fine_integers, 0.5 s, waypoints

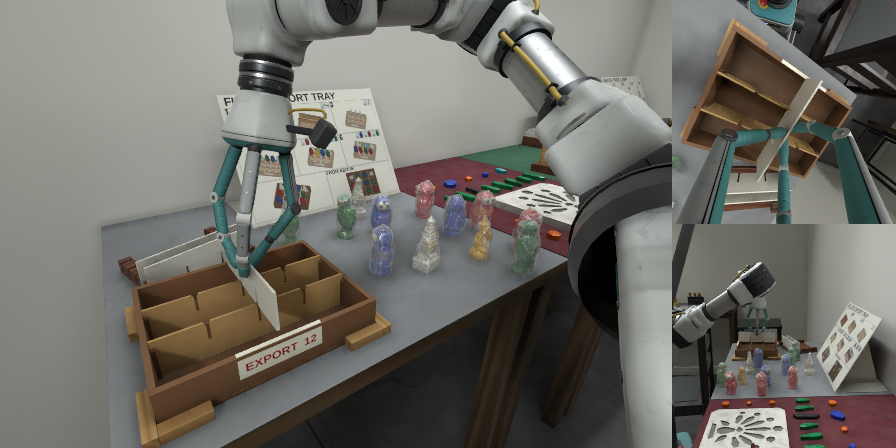R 506 -12 96, 3 24 -97, 37 90 23, 10, tips 0 -3 197, 13 8 200, -14 7 199. Base. Camera 197 229 320, 53 -74 -41, -81 -58 -1
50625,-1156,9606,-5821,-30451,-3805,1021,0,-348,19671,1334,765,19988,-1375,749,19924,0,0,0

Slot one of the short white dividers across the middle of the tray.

50758,-1170,8786,-5782,-30536,-3641,0,0,394,19392,1206,176,19854,-1263,178,19769,-2,54,3
